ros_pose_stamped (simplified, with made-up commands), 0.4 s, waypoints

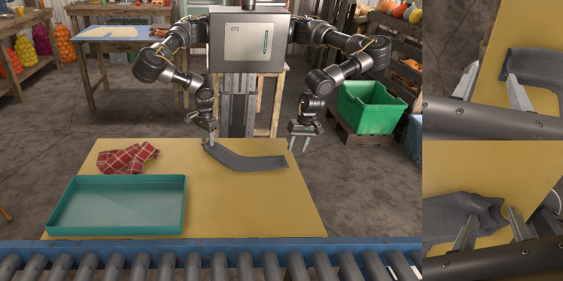R 342 -184 837, 8 8 -99, -79 -60 -11, 48. L 477 182 893, 1 -11 -99, 9 -99 11, 48. Base. Camera 1460 -195 1572, -84 2 -55, 2 100 1
right_pose: {position: {x: 0.3421, y: -0.1839, z: 0.8374}, orientation: {x: -0.893, y: 0.446, z: -0.017, w: 0.054}}
right_gripper: {position: 0.0479}
left_pose: {position: {x: 0.4774, y: 0.1815, z: 0.8927}, orientation: {x: 0.997, y: 0.047, z: 0.003, w: 0.057}}
left_gripper: {position: 0.0484}
base: {forward: 0.0000, left: 0.0000, turn_left: 0.000}

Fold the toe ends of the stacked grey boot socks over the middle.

right_pose: {position: {x: 0.3479, y: -0.1802, z: 0.8329}, orientation: {x: -0.893, y: 0.446, z: -0.017, w: 0.053}}
right_gripper: {position: 0.0289}
base: {forward: 0.0001, left: 0.0000, turn_left: 0.000}
